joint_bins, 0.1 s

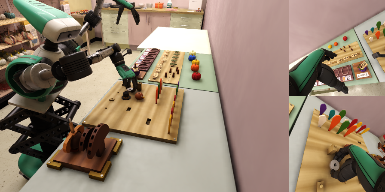R joints 135 26 -103 109 79 -102 121, 542 -69 14, 0 0 -100, 73 -68 0, 31, tips 15 24 124, 24 70 125, 6 71 125, -10 40 65, -22 40 58. L joints 156 47 -82 91 95 -103 45, 519 196 312, 0 0 -100, -100 0 0, 96, tips 15 12 123, 21 -106 124, 4 -106 125, -13 -107 122, -28 -104 102. Torso joints 85. Base. Camera 600 -956 502, 2 86 -52, 100 -1 2

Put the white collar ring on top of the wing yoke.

128 128 128 128 128 128 128 40 128 128 128 128 128 128 128 128 128 128 128 127 128 128 128 128 128 128 128 128 128 128 255 128 128 128 128 128 128 128 128 128 128 128 128 128 128 128 128 128 128 128
